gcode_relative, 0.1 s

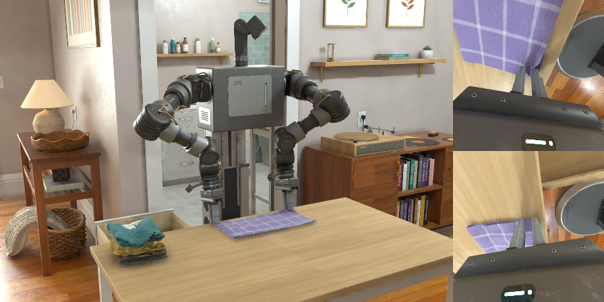R 368 -297 819, 21 0 -98, -98 0 -21, 14. L 383 30 821, 20 -2 -98, -98 0 -20, 14. Base. Camera 1903 -1036 1445, -87 45 -21, 46 89 -1

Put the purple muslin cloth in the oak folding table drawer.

T1 G91 G1 X-2.2 Y0.3 Z0.9 A0.1 B1.5 C0.2 S14.1
T2 G91 G1 X-4.6 Y-0.7 Z0.0 A0.4 B1.5 C0.2 S13.9
